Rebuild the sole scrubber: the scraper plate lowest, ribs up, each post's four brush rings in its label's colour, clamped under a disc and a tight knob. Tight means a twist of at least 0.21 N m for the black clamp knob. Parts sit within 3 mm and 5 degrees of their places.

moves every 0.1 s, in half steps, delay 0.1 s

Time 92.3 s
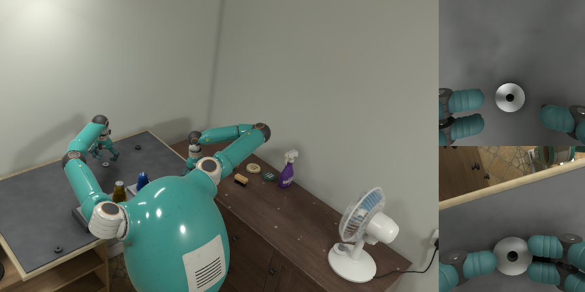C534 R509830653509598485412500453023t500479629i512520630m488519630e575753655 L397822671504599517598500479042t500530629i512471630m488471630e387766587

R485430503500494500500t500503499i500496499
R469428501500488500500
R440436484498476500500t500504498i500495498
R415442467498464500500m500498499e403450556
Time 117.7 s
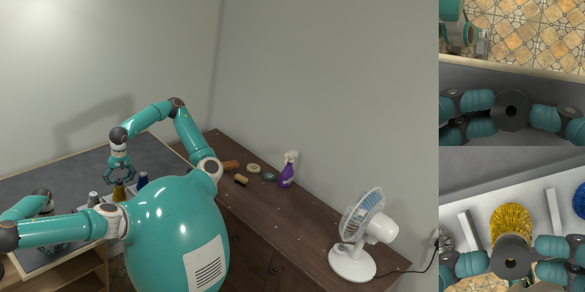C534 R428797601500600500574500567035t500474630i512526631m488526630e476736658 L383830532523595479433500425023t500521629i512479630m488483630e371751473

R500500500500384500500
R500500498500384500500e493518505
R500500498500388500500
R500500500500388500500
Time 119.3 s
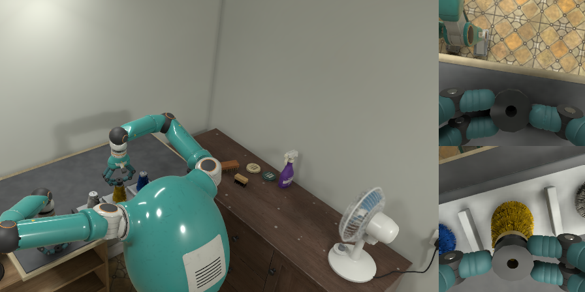C534 R428797601500600500413500451028t500476630i512519631m488522631e469755661 L383830532523595479433500425023t500521629i512479630m488483630e371751473

R500500500500530500500t500504498i500498498m500497498
R500500500500578500500t500507497i500496498m500495498
R500500500500608500500t500507497i500495498m500494498
R500500500500616500500t500505498m500495498e513466499
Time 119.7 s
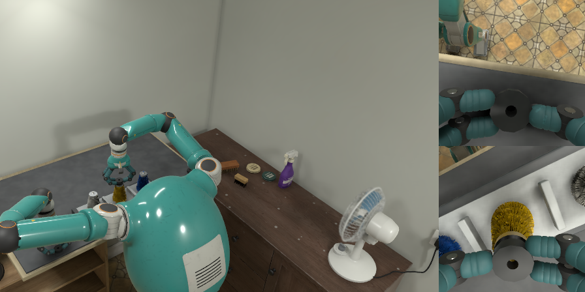C534 R428797601500600500401500487023t500479628i512518630m488520630e470753661 L383830532523595479433500425023t500521629i512479630m488483630e371751473

R500500502500618500500t500505498m500495498
R500500502500618500500
R500500500500616500500t500507498i500494498m500493498
R502500502500616500500e513466495
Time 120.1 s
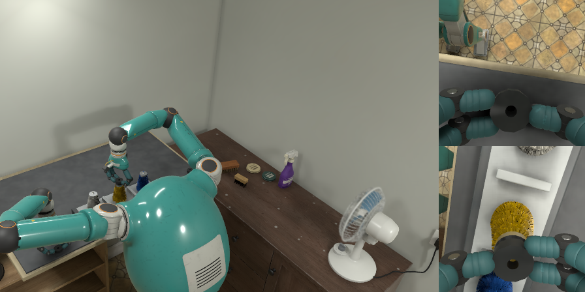C534 R428797601500600500420500561022t500479629i512518630m488520630e472747660 L383830532523595479433500425023t500521629i512479630m488483630e371751473

R502500502500616502500i500493498
R502500500500618500500
R502500500500618500500
R502500500500616500500e512466492
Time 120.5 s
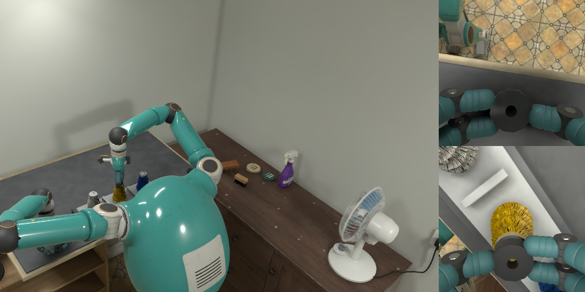C534 R428797601500600500497500600022t500479629i512517630m488519630e475740659 L383830532523595479433500425023t500521629i512479630m488483630e371751473

R502500500500616500500
R502502500500616500500e513464487
R502502500500616500500
R502500500502618500500
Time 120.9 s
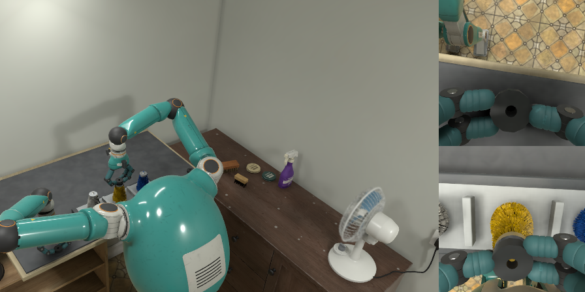C534 R428797601500600499575500566022t500479629i512517630m488519630e477733657 L383831532523595479433500425023t500521629i512479630m488483629e371751473

R502500500502618500500e514462483
R502500500500616500500
R502500500500616500500
R500502500500616500500e513462476
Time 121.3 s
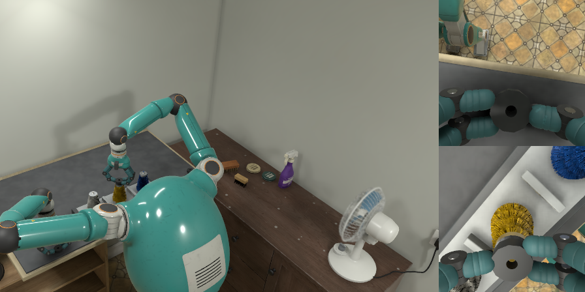C534 R428797601500600500596500472022t500479629i512517630m488519630e481724652 L383830532523595479433500425023t500521629i512479630m488483629e371752473

R500502500500616500500
R500500500500616500500
R500500502500618500500
R500502502500618500500t500507497i500495497m500495498e514460464
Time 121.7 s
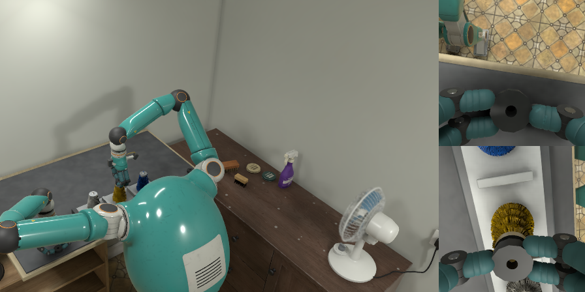C534 R428797601500600500549500413022t500479629i512517630m488519630e483718647 L383830532523595479434500425023t500521629i512479630m488483629e371752473

R500500502502616500500t500503499i500497499m500497499
R502500502502616500500t500499500i500499500m500499500
R500500502500586502500t500498500i500501500m500501500
R500502502500538500500t500497500i500502500m500502500
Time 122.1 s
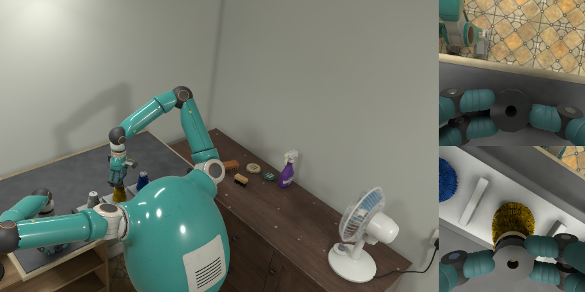C534 R428797601500600500456500410023t500478629i512518631m488520631e486708637 L383830532523595479434500425023t500521629i512479630m488483629e371752473

R500502502500508500500t500496500i500504499m500504499
Rt500495500i500507500m500505500
R500500502t500497500i500508500m500505500
R500500500500484500500i500507500m500502500
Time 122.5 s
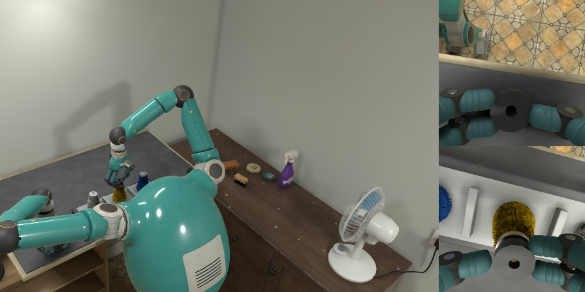C534 R428797601500600500448500415033t500474629i512523630m488524630e486708637 L383830532523595479434500425023t500521629i512479630m488483629e371752473

R500500500500440500500i500502500
R500500500500402498500
R500500500500386498500i500498500
R498500500498384500500
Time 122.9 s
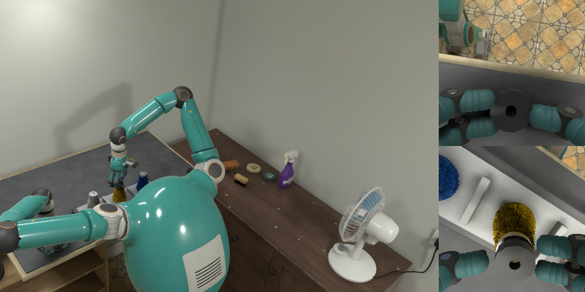C534 R429797601500600500487500401036t500473629i512527631m488526630e485712642 L383830532523595479434500425023t500521629i512479630m488483629e371752473

R498500500498384500500e491534533
R498500500500384500500
R498500498500384500500
R500502498500384498500
